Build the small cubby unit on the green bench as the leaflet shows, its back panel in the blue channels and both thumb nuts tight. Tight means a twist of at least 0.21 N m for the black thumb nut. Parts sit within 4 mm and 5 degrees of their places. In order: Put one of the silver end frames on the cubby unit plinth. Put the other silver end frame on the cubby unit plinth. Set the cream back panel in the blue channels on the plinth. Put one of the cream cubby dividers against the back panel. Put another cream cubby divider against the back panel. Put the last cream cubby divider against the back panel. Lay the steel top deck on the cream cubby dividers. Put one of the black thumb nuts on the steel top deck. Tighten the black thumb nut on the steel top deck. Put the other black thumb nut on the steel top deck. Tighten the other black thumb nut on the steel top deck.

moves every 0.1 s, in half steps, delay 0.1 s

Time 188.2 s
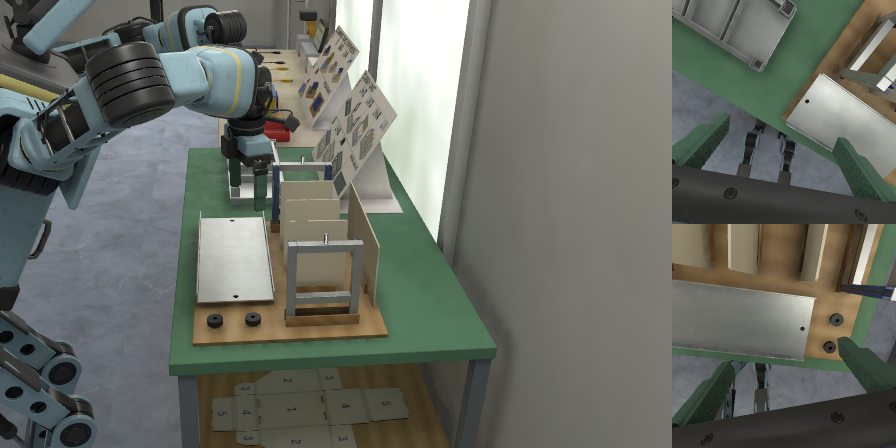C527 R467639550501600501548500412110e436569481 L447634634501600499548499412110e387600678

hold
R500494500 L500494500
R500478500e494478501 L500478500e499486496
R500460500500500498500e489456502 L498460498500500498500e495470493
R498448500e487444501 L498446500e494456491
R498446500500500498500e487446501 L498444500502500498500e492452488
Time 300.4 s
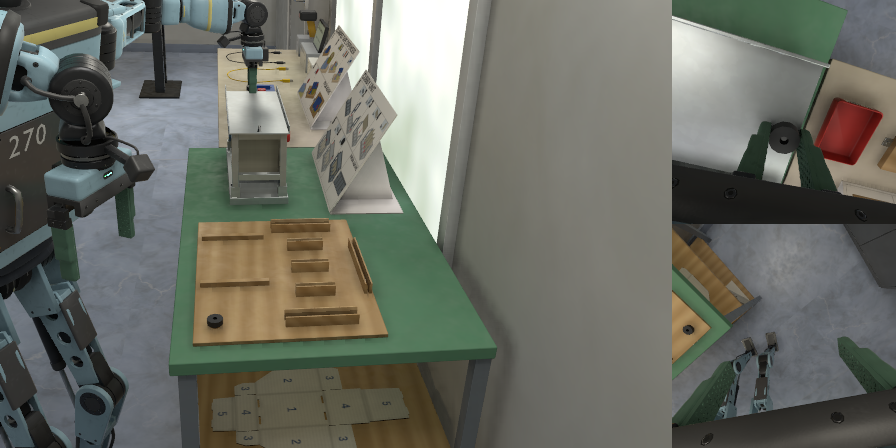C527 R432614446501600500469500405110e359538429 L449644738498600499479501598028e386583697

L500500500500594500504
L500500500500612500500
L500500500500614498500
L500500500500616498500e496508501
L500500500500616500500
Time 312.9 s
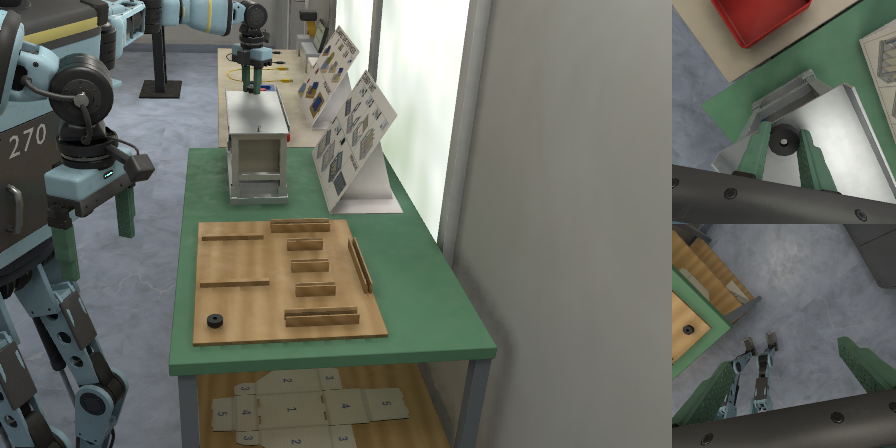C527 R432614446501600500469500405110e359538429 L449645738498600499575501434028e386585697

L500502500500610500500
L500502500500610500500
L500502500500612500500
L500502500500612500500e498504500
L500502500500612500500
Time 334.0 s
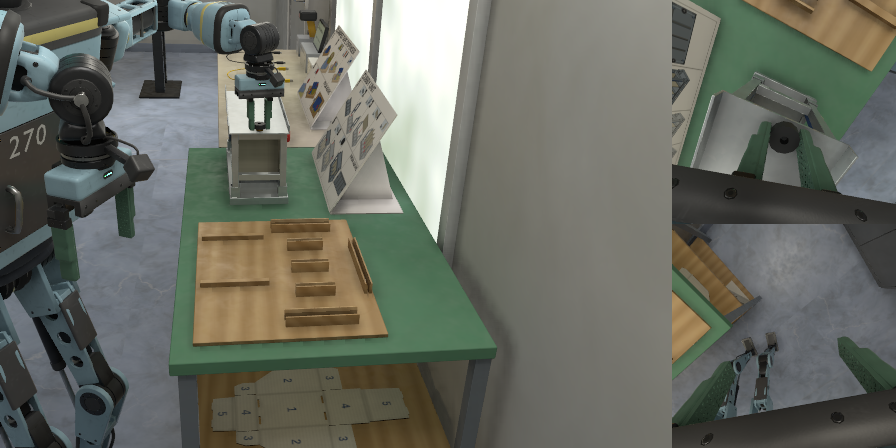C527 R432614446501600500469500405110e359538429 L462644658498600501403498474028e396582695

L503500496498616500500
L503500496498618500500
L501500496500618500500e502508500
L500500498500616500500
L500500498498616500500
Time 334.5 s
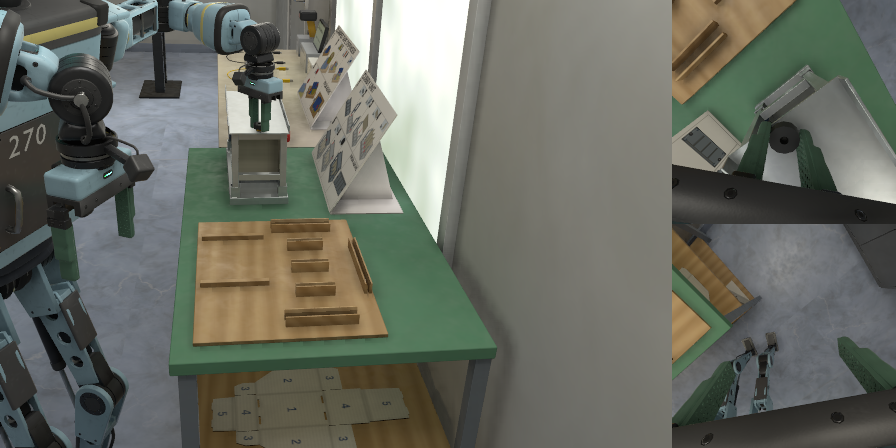C527 R432613446501600500469500405110e359538429 L462644658498600501434498575028e396582695

L500500498500616500500
L500500498500616500500
L500500498498608500500
L500500500500568500500
hold
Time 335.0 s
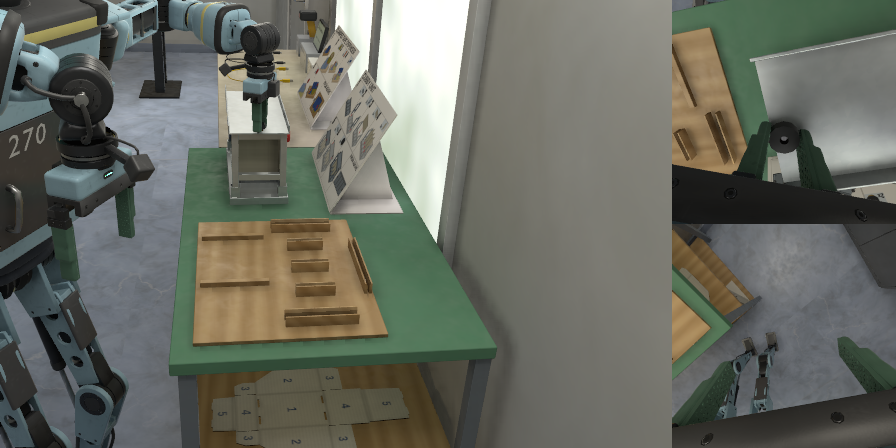C527 R432613446501600500469500405110e359538429 L462644658498600501530500595028e396582695

L500500500
hold
L500500500500500500510
L500500500500500500509
hold
hold
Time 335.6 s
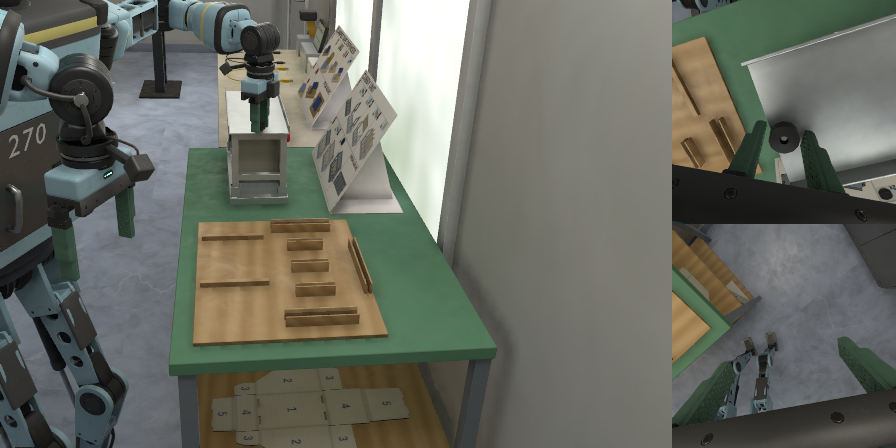C527 R432614446501600500469500405110e359538429 L462644658498600501534500594037e396582695

L500500500500492500510
L500500500500450500500
L500500500500406500500e500506500
L500500500500388500500
L500500500500386500500
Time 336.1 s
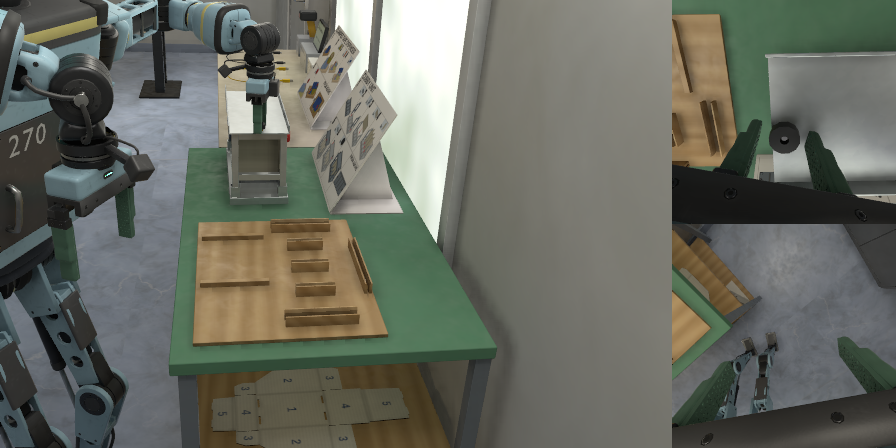C527 R432614446501600500469500405110e359538429 L462644658498600501498499600047e396582695

L500500500500384500500
L500502500500384500500
L500500500500384500500
L500500500500384500500e498506502
L500500500500384500500
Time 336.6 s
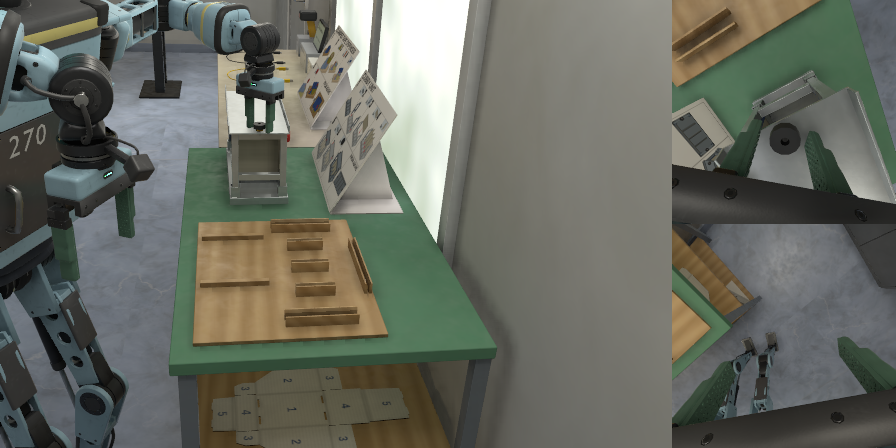C527 R432614446501600500469500405110e359538429 L462644658498600501410498543047e396581695

L500500498500384500500
L500500500500384500500
L500500500500384500500
L500500500498384500500
L500500500498384500500e496504501
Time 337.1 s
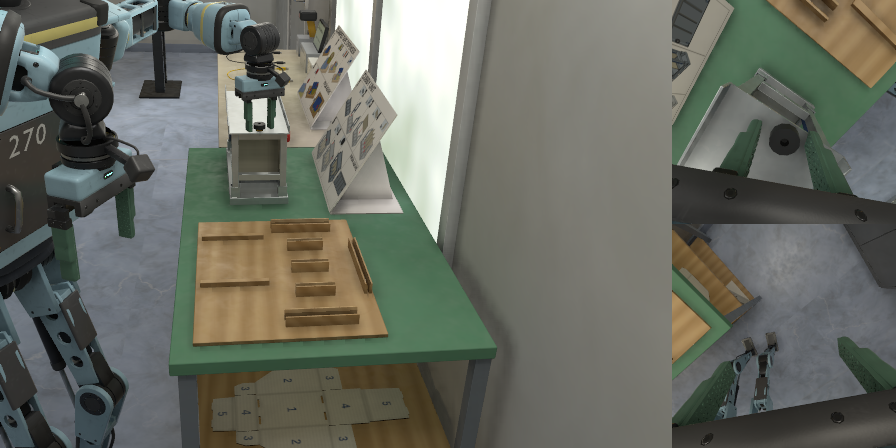C527 R432614446501600500469500405110e359538429 L462644658498600501421499439047e396581695

L500500500500384500500
L500500500500384500500
L500500500500384500500
L500500500500384502500
L500500500498384502500e498504502
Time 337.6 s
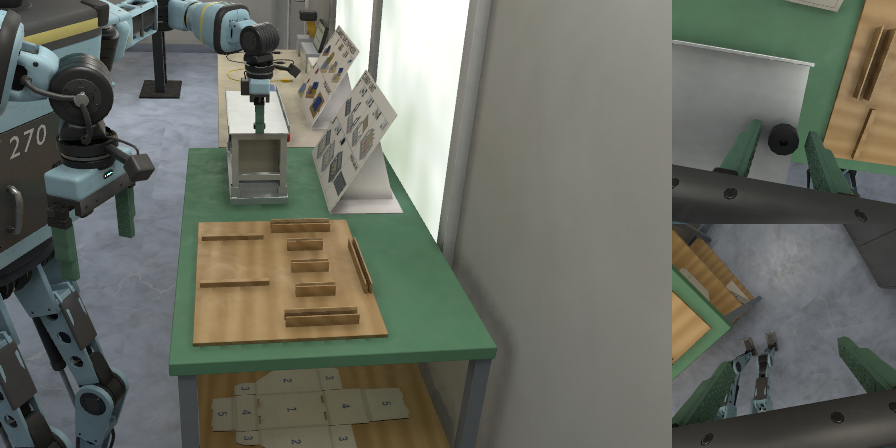C527 R432613446501600500469500405110e359538429 L462644658498600501520501402047e396581695

L500500500498384500500
L500500500500384500500
L500500500500384500500
L500500498500384500500
L500500500500384500500e500504500
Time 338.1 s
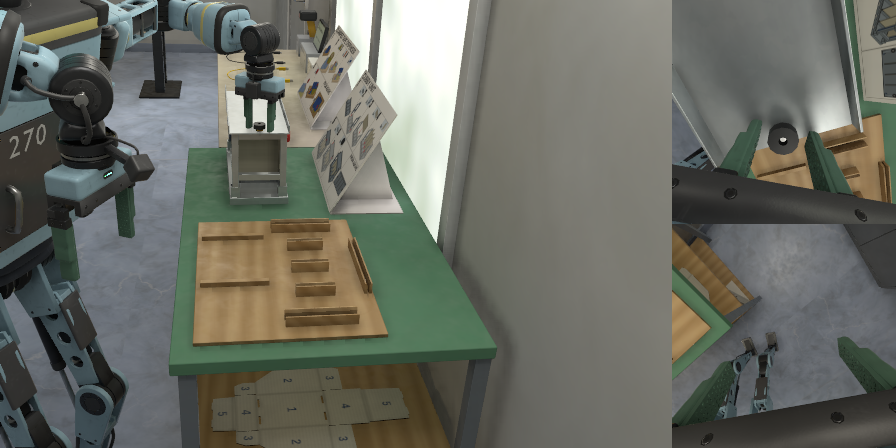C527 R432614446501600500469500405110e359538429 L462644658498600501596502474047e396581695

L500500500500386500500
L500500500500392500475
L500500500500432500500
hold
hold
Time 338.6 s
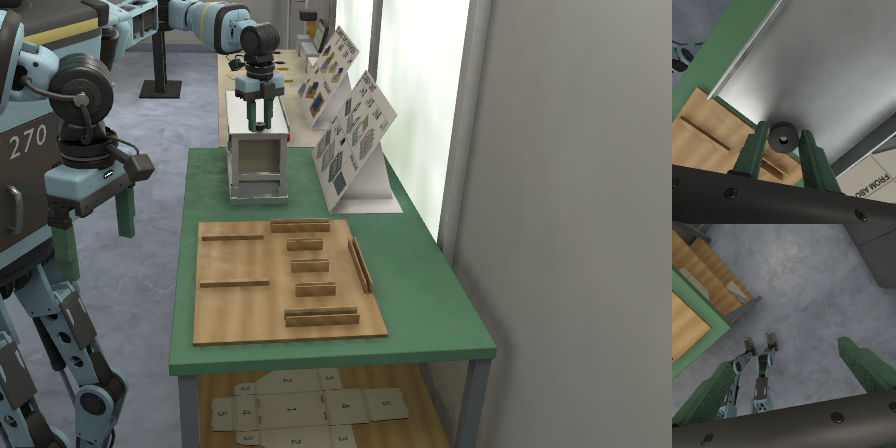C527 R432613446501600500469500405110e359538429 L462644658498600501578501563029e396581695

L500500500500508500500
L500500500500548500493
L500500500500592500504
L500500500500614500500e498504502
L502500500500616500500
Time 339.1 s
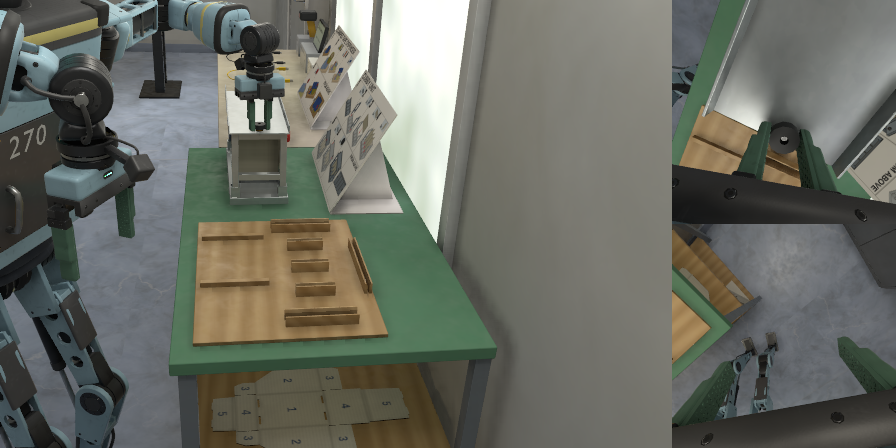C527 R432614446501600500469500405110e359538429 L462644658498600501595502533028e396581695

L502500500500616500500
L502500500500616500500
L502500500500616500500
L502500500500616498500e502504498
L502500500500616498500
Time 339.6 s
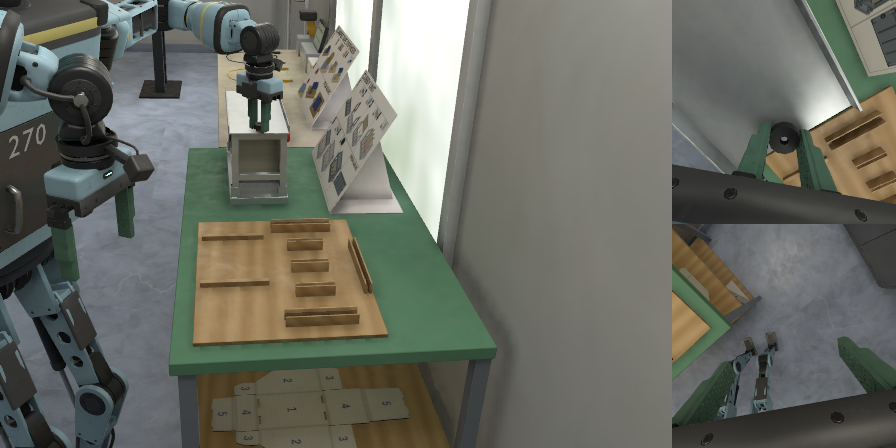C527 R432614446501600500469501405110e359538429 L462644658498600501571502430028e396581695

L502500500500616500500
L504500499500616500500
L504500499500616498500
L504500499500616498500e500506500
L502500498500616498500
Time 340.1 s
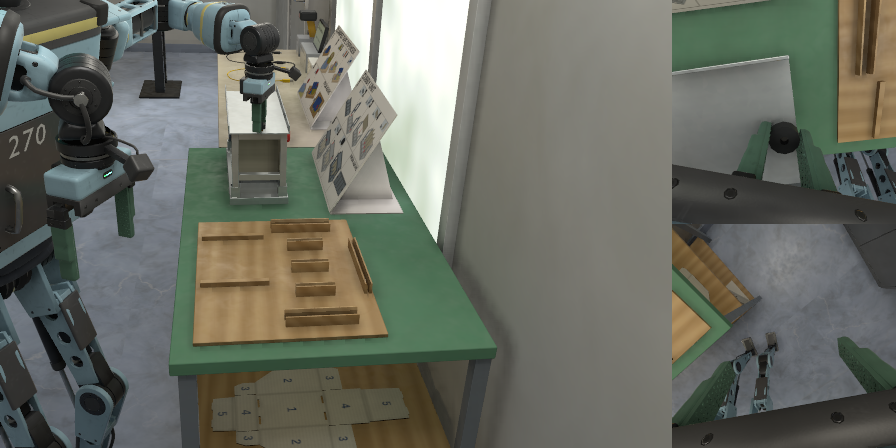C527 R432613446501600500469500405110e359538429 L462644658498600501470500405028e396581695

L502500498500618498500
L502500498500618500500
L503500496500616498500
L503500496500616498500
L503500496500616500500e502504500
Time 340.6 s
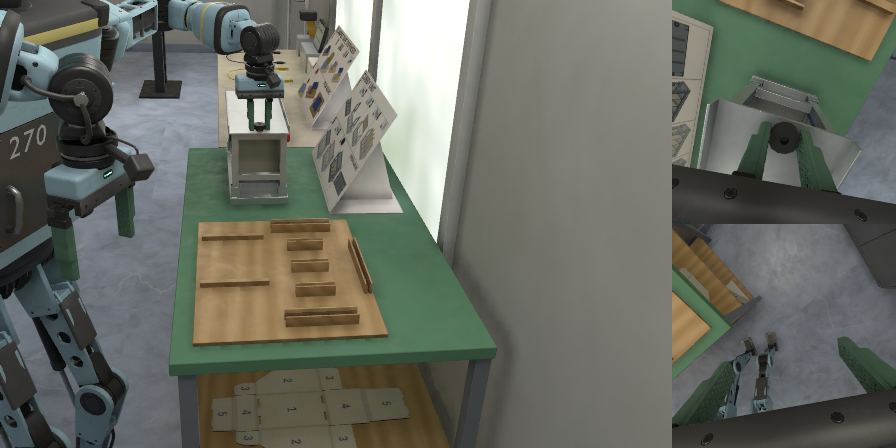C527 R432613446501600500469500405110e359538429 L462644658498600501401498485028e396581695

L503500496498616500500
L500500498498616498500
L500500498500616498500
L500500498500616500500e498506502
L500500498500616500500
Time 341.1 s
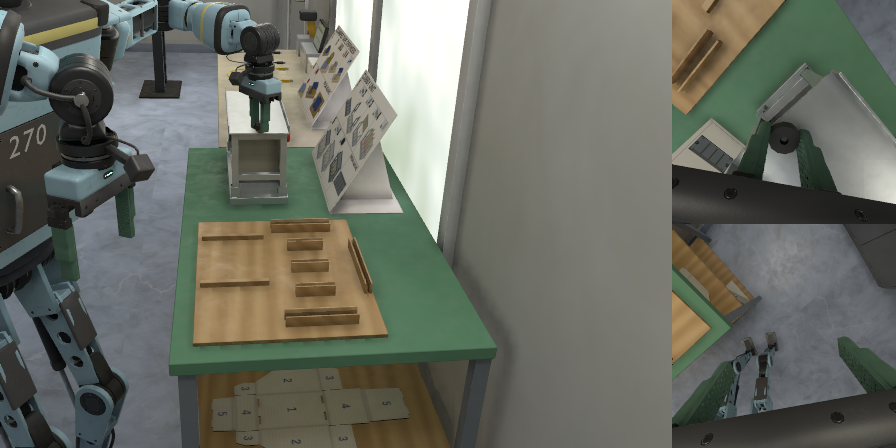C527 R432614446501600500469500405110e359538429 L462645658498600501442498582028e396581695

L500500498500618500500
L500500498500610500500
L500500500500566500500
L500500500500522500500
hold
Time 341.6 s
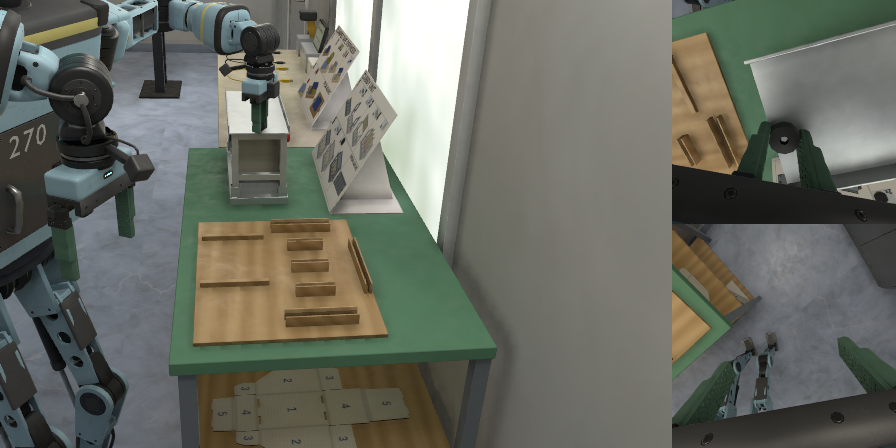C527 R432613446501600500469500405110e359538429 L462645658498600501533500594028e396582695

hold
L500500500500500500510
L500500500500500500509
L500502500
hold
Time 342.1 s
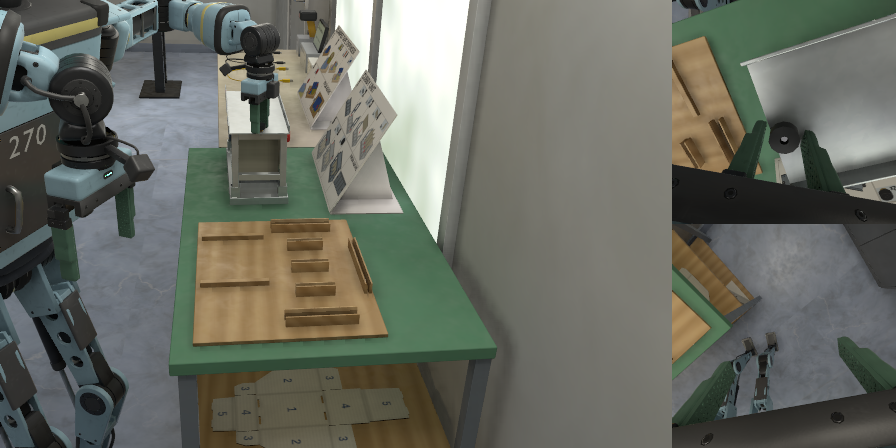C527 R432614446501600500469500405110e359538429 L462645658498600501534500594037e396582695

L500500500500492500510
L500500500500450500500
L500500500500406500500
L500500500500388500500e498504502
L500500500500386500500
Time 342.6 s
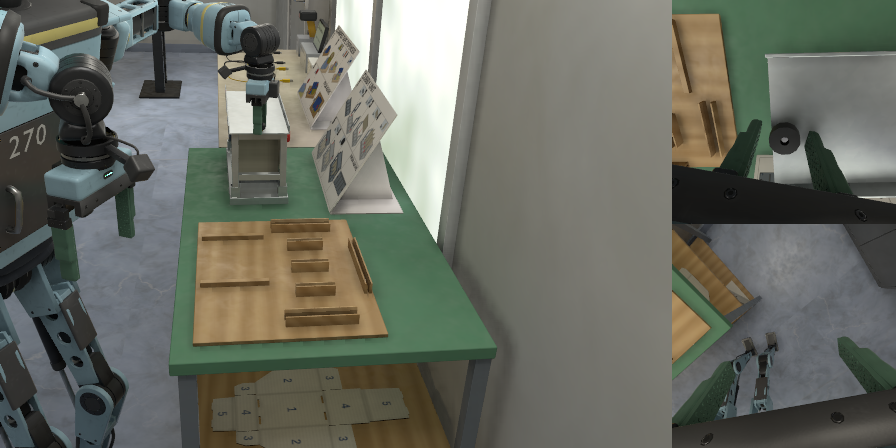C527 R432614446501600500469500405110e359538429 L462645658498600501498499600047e396581695

L500500500500386500500
L500500500500384500500
L500500500500382500500
L500500500500384500500e500502500
L500500500500384500500
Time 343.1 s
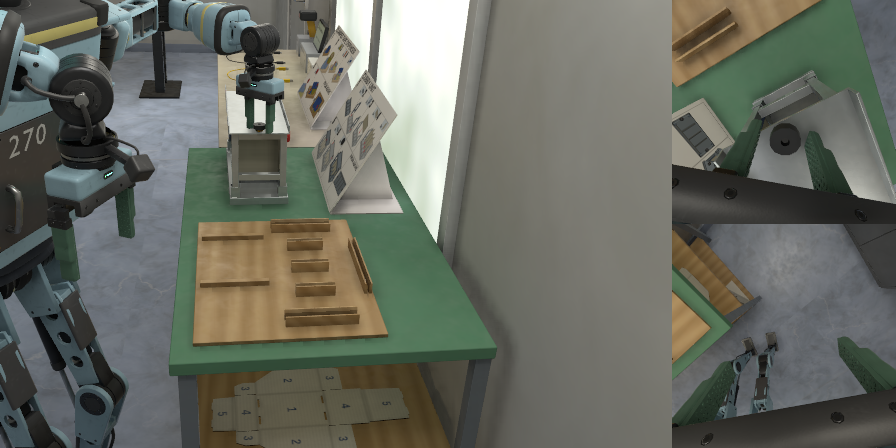C527 R432614446501600500469500405110e359538429 L462645658498600501410498543047e396581695

L500500500500384500500
L500500500498384500500
L500500500498384500500e500506500
L500500500500384500500
L500500500500384500500
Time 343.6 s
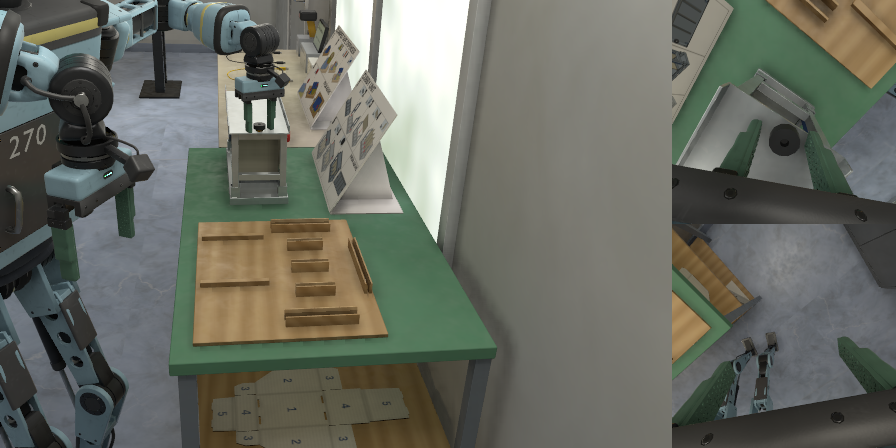C527 R432614446501600500469501405110e359538429 L462645658498600500421499439047e396582695

L498502500500384502500
L500498500500384500500
L500500500500384500500
L500500500498384500500e502504498
L500500500498384500500
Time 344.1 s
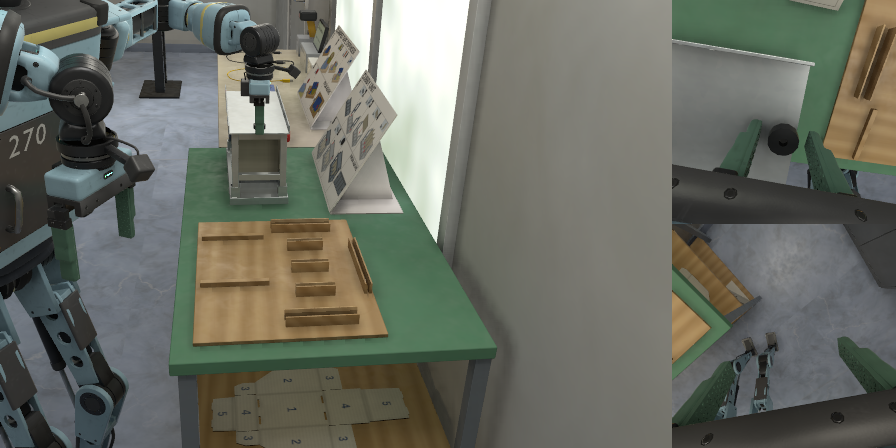C527 R432614446501600500469500405110e359538429 L462645658498600501520501402047e396581695

L500500500500384500500
L500500500500384500500
L500500500500386500500
L500500500498384500500e502506498
L500500500498384500500
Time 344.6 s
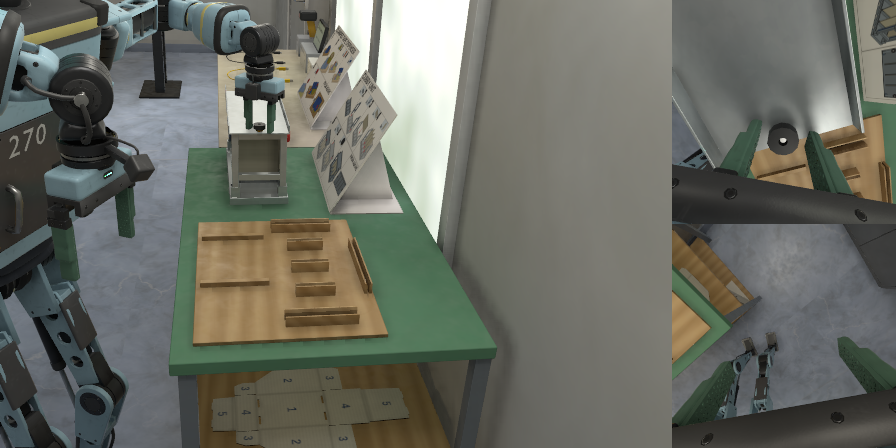C527 R432613446501600500469500405110e359538429 L462645658498600501596502473047e396581695

L500500500500384500500
L500500500500392500475
L500500500500434500500
L500500500500476500500
hold
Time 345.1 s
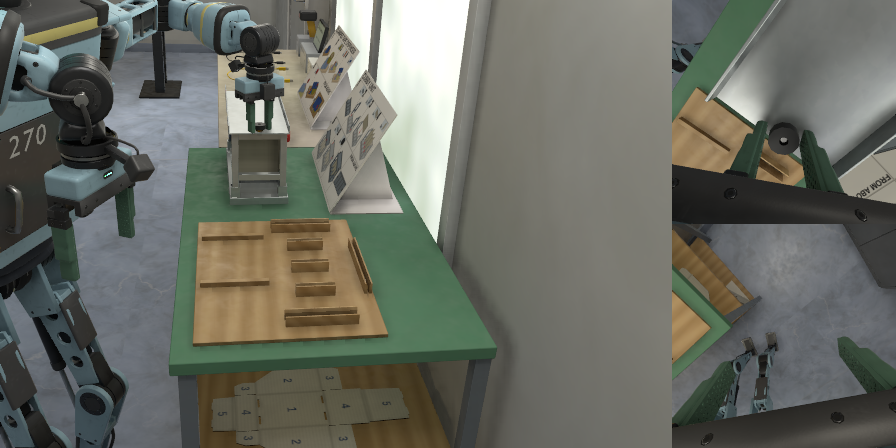C527 R432613446501600500469500405110e359538429 L462645658498600501578501563029e396581695

L500500500500508500500
L500500500500550500493
L500500500500594500504
L500500500500612500500e500506500
L502500500500616500500
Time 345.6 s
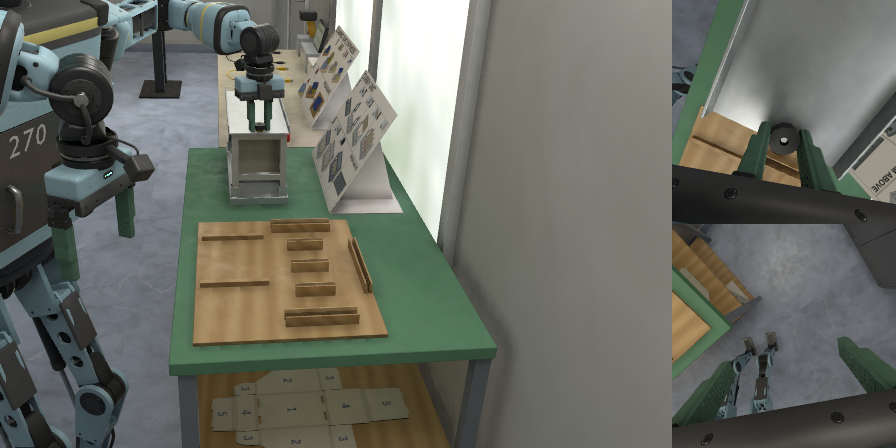C527 R432614446501600500469500405110e359538429 L462645658498600501595502532028e396581695

L502500500500616500500
L502500500500616500500
L502500500500616498500
L502500500500616498500
L502500500500616500500e502508500
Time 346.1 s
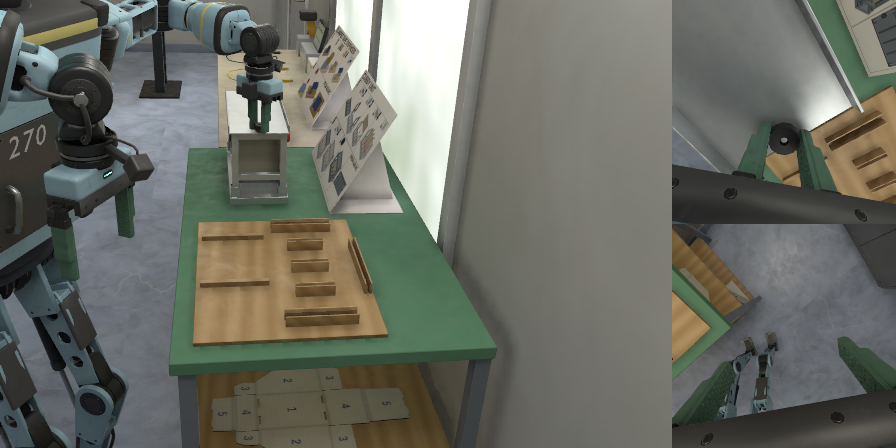C527 R432613446501600500469500405110e359538429 L462645658498600500572502430028e396581695

L502500500500616498500
L502500498500618498500
L502500498500616500500
L502500498500616500500
L502500498500616498500
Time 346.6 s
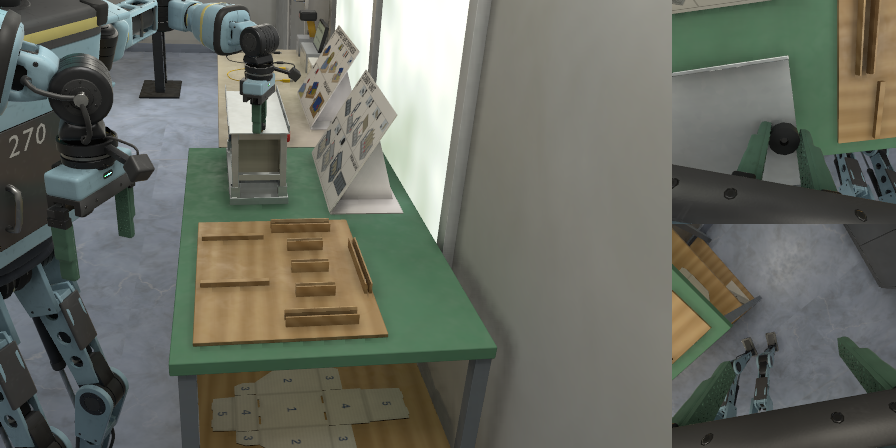C527 R432614446501600500469500405110e359538429 L462645658498600500469500405028e396582695

L502500498500616498500
L502500498500616498500e500506500
L502500498500616498500
L502500498500616498500
L502500498500616498500
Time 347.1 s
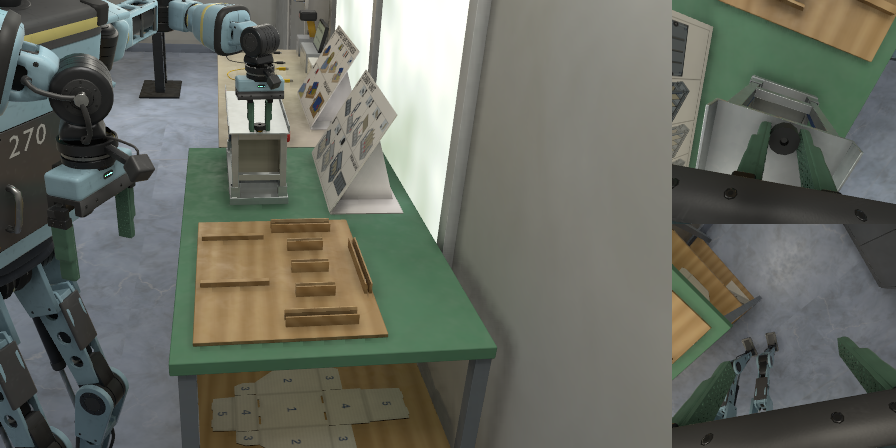C527 R432614446501600500469500405110e359538429 L462645658497600501401498485028e396582695

L502500498500616498500
L500500498500616498500e496504501
L500500498500616498500
L500500498498616500500
L500500498498616500500
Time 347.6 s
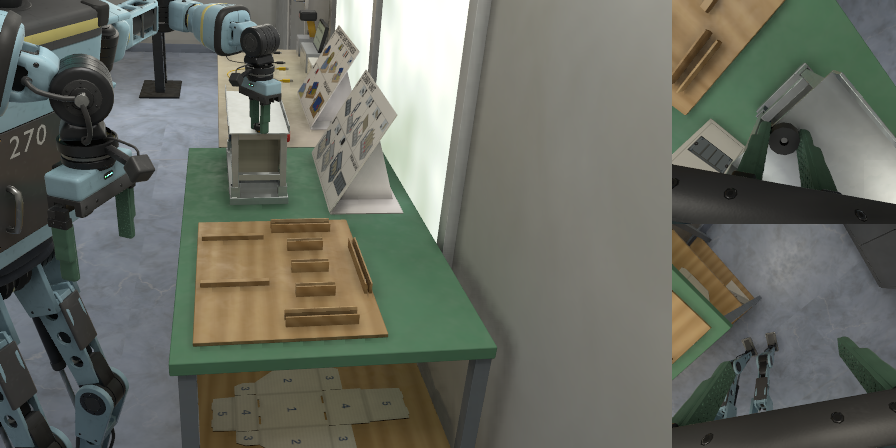C527 R432614446501600500469500405110e359539429 L462645658498600501442498582028e396582695

L500500498500618500500
L500500498500608500500
L500500498498566500500
L500500500498524500500
hold
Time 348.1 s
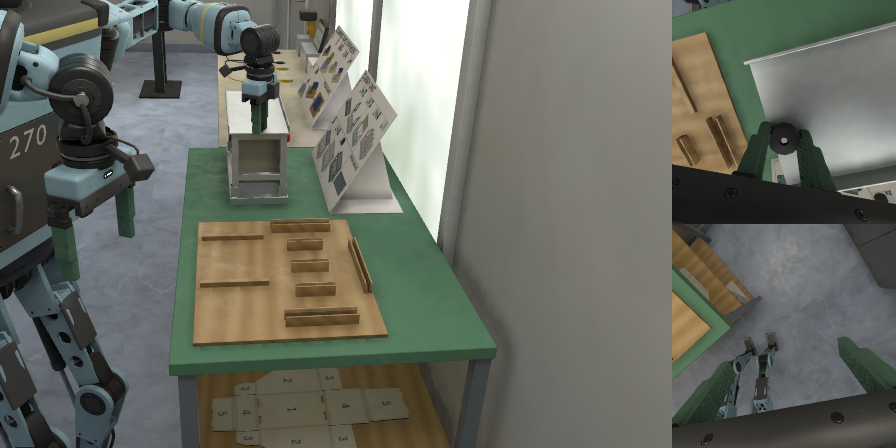C527 R432613446501600500469500405110e359538429 L462645658498600501532500595028e396581695

hold
L500500500500498500510
L500500500500498500509
hold
L500502500
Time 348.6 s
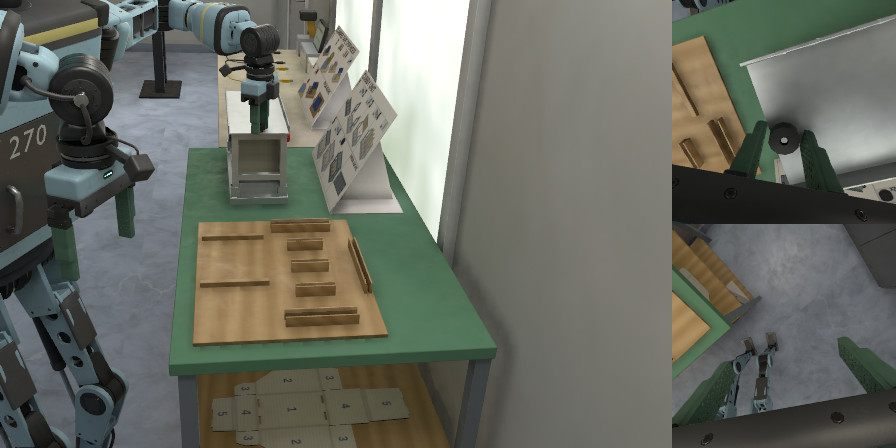C527 R432614446501600500469500405110e359538429 L462645658498600501534500594037e396581695

L500502500500494500510e498506502
L500500500500456500500e498506502
L500500500500414500500
L500500500500396500500
L500500498500394500500
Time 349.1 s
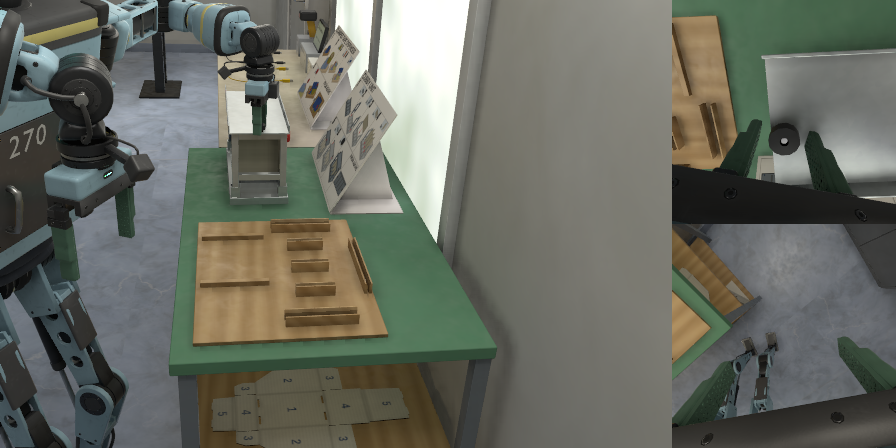C527 R432613446501600500469500405110e359538429 L462645658498600501501499600047e396582695

L500500500500394500500
L500500500498394500500e500506500
L500500500498392500500
L500500500500394500500
L500502500500394502500
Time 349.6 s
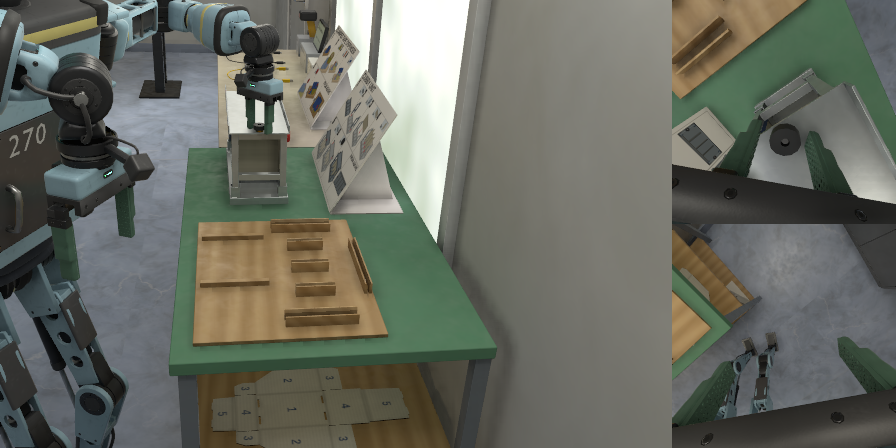C527 R432613446501600500469500405110e359538429 L462645658498600500415499553047e396582695

L500500500500394500500
L500500500500394500500
L500500500500394500500
L500500500500394500500e500506500
L500500500500394500500
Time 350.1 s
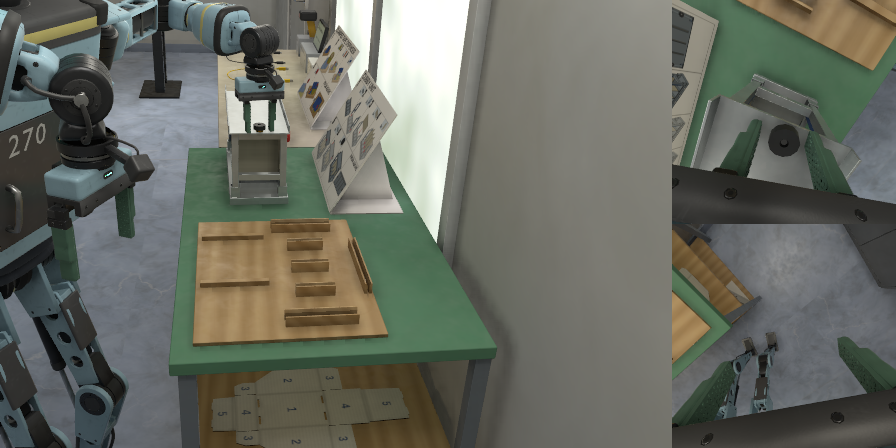C527 R432614446501600500469500405110e359538429 L462645658498600501410499456047e396581695

L500500500498394500500
L502500498498394500500
L500500500500392502500
L500500500500400502475
L500500500500440500500
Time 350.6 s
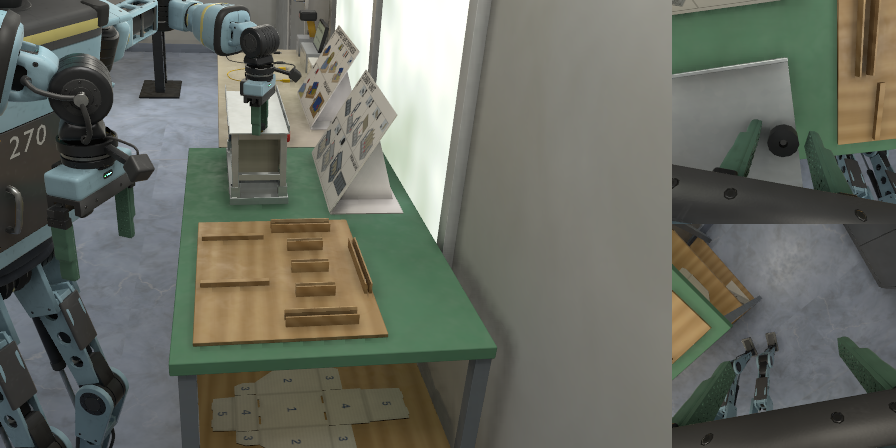C527 R432613446501600500469500405110e359538429 L462645658498600501490500400047e396581695

L500500500500480500500
hold
L500500498500508500500
L500500498500548500493e495508503
L500500498500590500504
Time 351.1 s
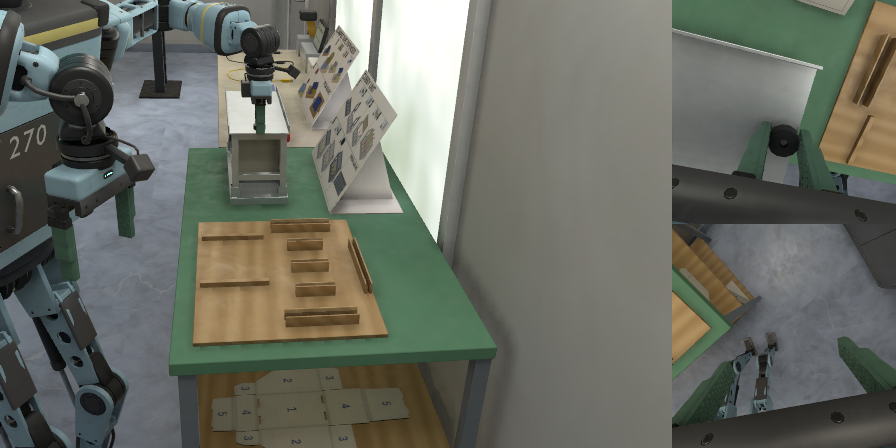C527 R432613446501600500469500405110e359538429 L462645658498600501515501401028e396581695

L500500500500608500500
L500500500500612500500
L500500500500612500500
L500500500500610500500
L500500500500610498500e496502501
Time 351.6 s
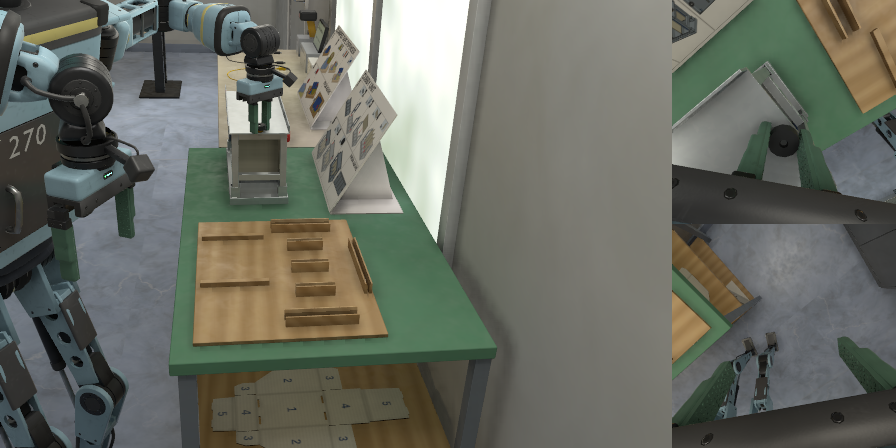C527 R432614446501600500469500405110e359538429 L462645658498600501427499431028e396582695

L500500500500612498500
L502500500500612500500
L502500500500610498500
L502500500500610498500
L502500500500612500500e498506502
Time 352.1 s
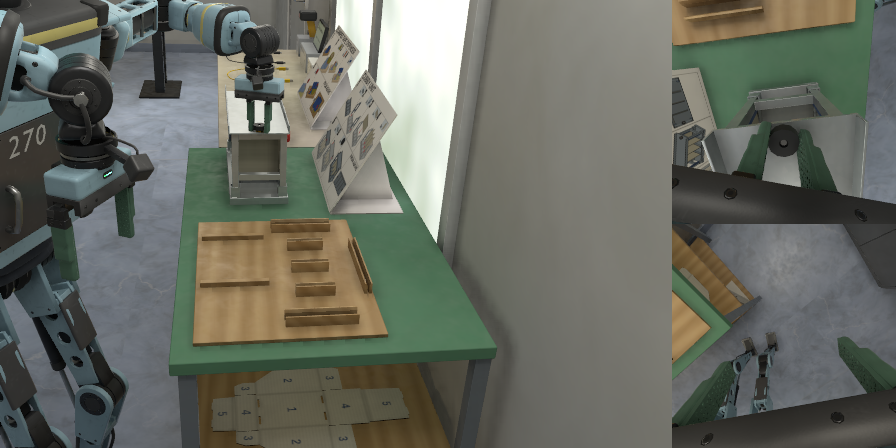C527 R432613446501600500469500405110e359538429 L462645658498600501404498529028e396581695

L502500500500612498500
L502500500500604498500
L504500501500566500500
hold
L502500498
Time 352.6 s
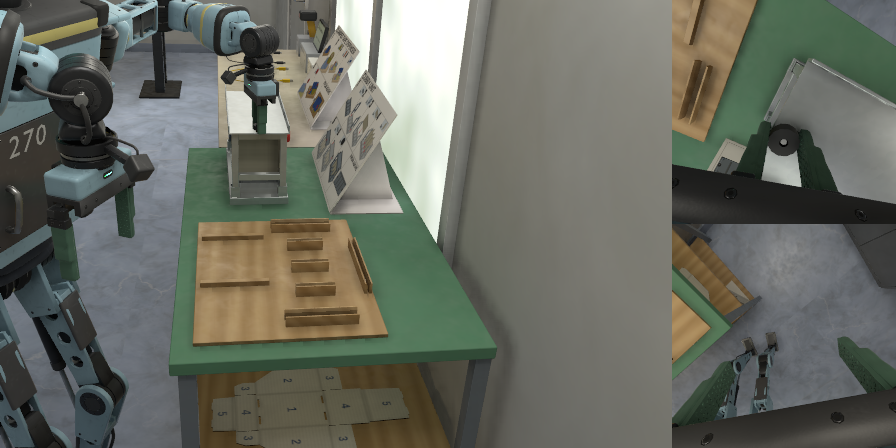C527 R432613446501600500469500405110e359538429 L462645658498600501464498593029e396582695

hold
L500500498500502498523
hold
L500500498500502500500
hold
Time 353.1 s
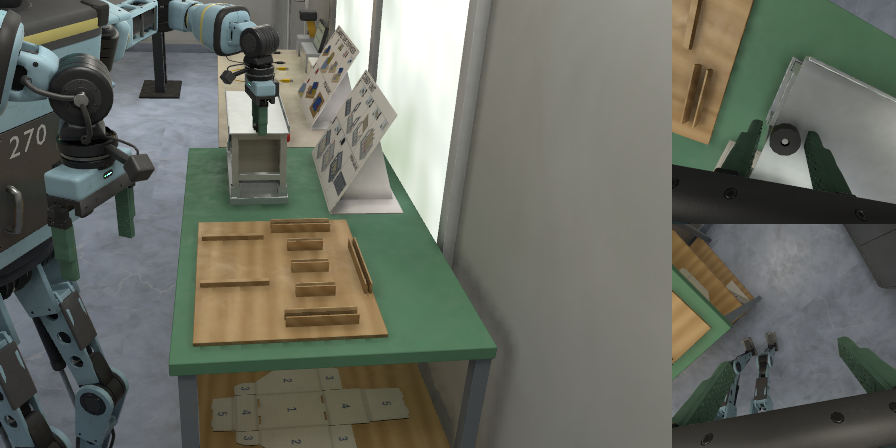C527 R432613446501600500469500405110e359538429 L462645658498600501466498594052e396582695

L500498500
L500480502
L500458500
L495438497
L487428493
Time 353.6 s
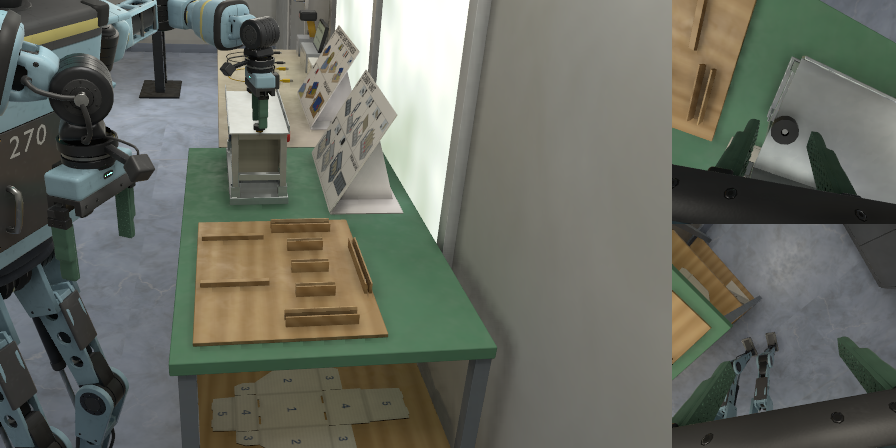C527 R432613446501600500469500405110e359538429 L462639658498600501466499594052e396582695

L476428487
L465434480e487504503
L452444476
L448456473
L454468474
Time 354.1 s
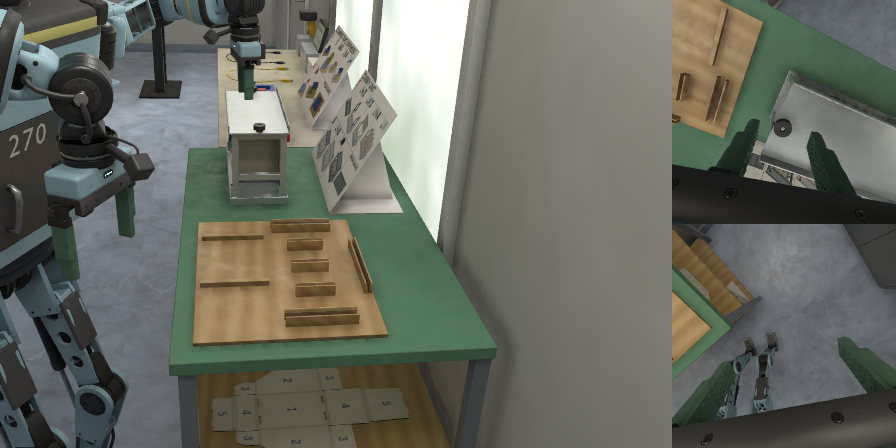C527 R432613446501600500469500405110e359538429 L453621653499600501466499594052e392581696

L467476481
L482488490
hold
hold
hold
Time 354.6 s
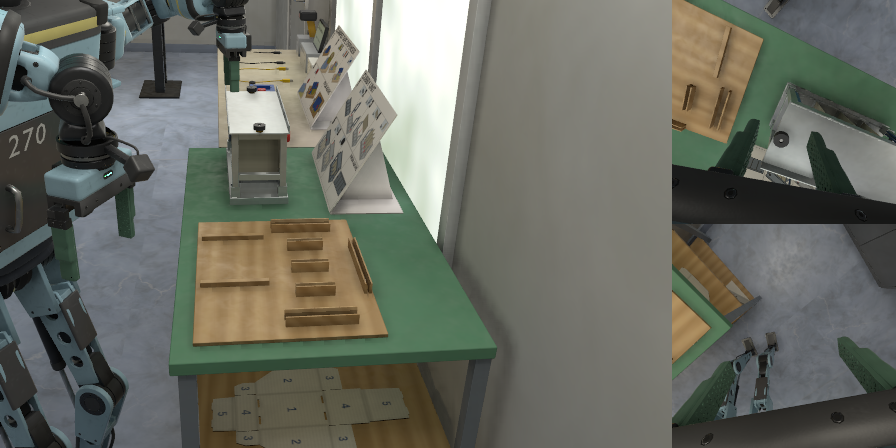C527 R432614446501600500469500405110e359538429 L447617650498600501466498594052e389581696

hold
hold
hold
hold
hold
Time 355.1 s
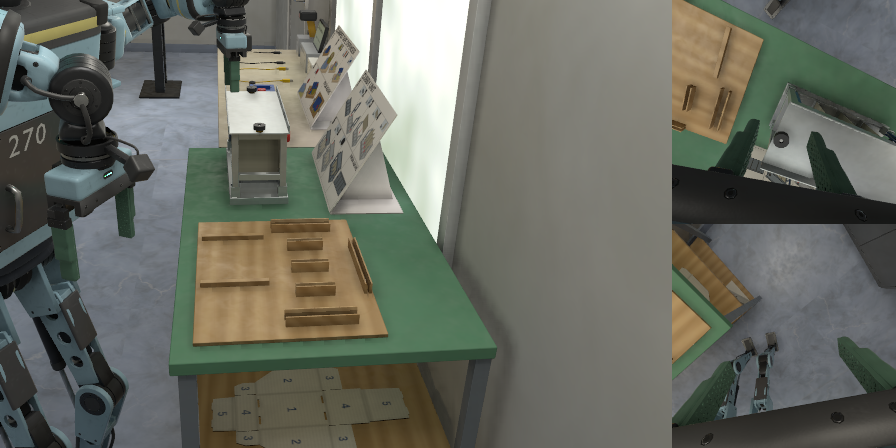C527 R432613446501600500469500405110e359538429 L447617650498600501466498594052e390581696

hold
hold
hold
hold
hold
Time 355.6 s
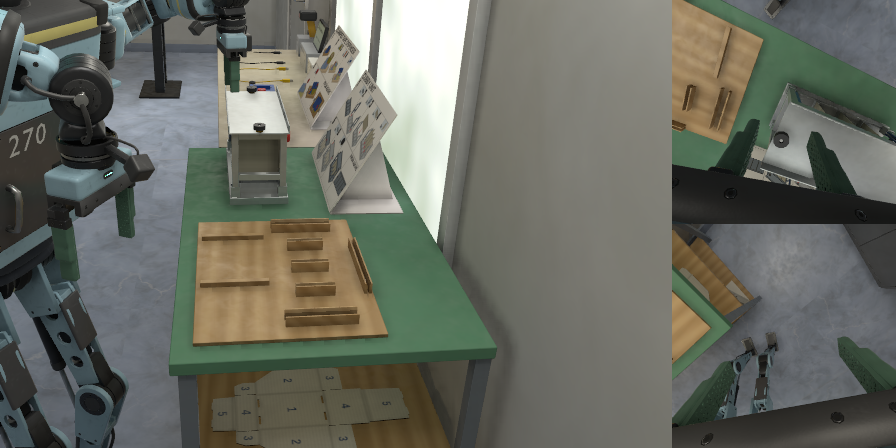C527 R432614446501600500469500405110e359538429 L447617650498600501466498594052e390581696

done
